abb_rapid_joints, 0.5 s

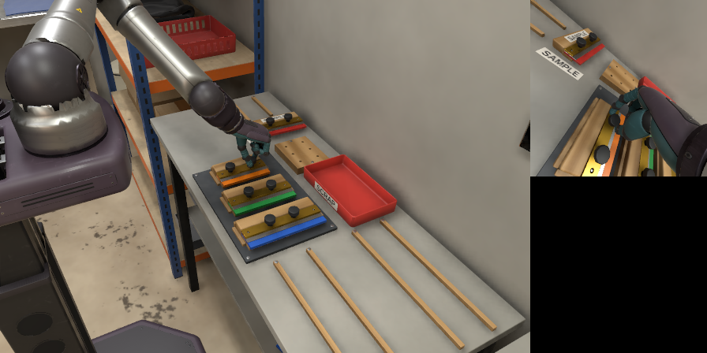R joints -66 78 -52 123 151 41 -92, 467 101 903, 0 0 -100, 100 0 0, 3, tips 3 33 124, 29 57 125, 7 45 69, -10 42 62, -21 41 56. Torso joints 837. Base. Camera 76 -731 1552, 36 71 -61, 89 -46 0
MoveAbsJ [-66.3,77.8,-52.3,122.8,150.9,40.7,-92.1], vmax, fine, tool0;
g_MoveTo 3.2;
Set_thumb [3.5,33.0,124.2];
Set_index [28.6,57.3,125.2];
Set_middle [6.9,45.2,69.3];
Set_ring [-10.0,41.8,62.3];
Set_little [-21.2,40.9,55.7];
Set_torso [837.0];
Set_base [0.0,0.0,0.0];

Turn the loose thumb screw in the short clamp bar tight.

g_MoveTo 0.0;
Set_thumb [17.6,41.3,121.0];
Set_index [19.4,49.4,121.0];
Set_middle [6.9,45.1,68.9];
Set_ring [-10.0,41.8,61.9];
Set_little [-21.3,40.9,55.3];
